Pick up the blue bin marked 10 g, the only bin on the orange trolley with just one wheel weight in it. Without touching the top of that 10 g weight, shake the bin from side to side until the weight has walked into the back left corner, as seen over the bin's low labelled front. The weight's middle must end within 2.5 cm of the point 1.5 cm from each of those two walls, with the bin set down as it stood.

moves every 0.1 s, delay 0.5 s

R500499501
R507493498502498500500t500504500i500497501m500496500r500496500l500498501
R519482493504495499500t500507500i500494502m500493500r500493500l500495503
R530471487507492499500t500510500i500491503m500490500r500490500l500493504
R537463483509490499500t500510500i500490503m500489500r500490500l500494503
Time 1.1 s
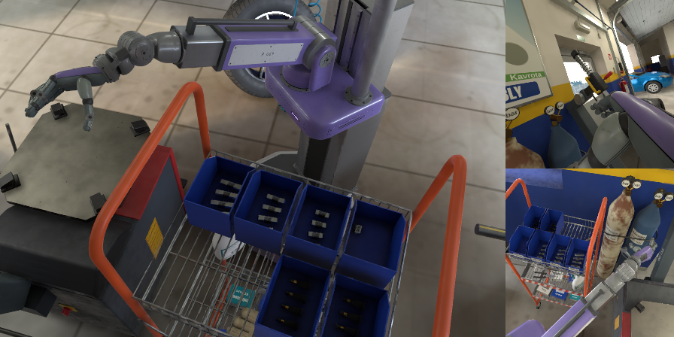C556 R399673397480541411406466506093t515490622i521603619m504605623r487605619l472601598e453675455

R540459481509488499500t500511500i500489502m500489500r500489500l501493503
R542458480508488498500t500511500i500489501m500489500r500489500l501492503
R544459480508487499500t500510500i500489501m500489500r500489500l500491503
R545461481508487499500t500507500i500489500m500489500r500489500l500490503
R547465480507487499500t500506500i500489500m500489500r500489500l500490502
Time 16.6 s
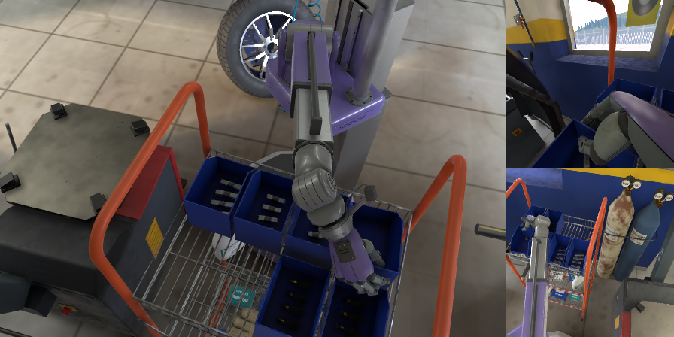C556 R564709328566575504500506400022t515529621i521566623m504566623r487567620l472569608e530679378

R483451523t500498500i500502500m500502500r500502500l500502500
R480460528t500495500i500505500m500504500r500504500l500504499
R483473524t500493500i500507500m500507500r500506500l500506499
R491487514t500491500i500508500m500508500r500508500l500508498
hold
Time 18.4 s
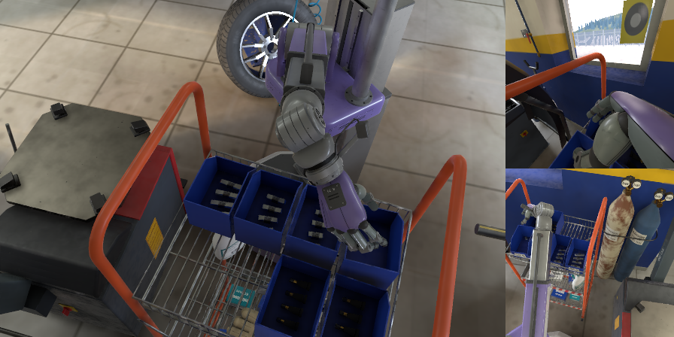C556 R556678338566575504500506400057t515511622i521583623m504583623r487584620l473585605e523653387

done
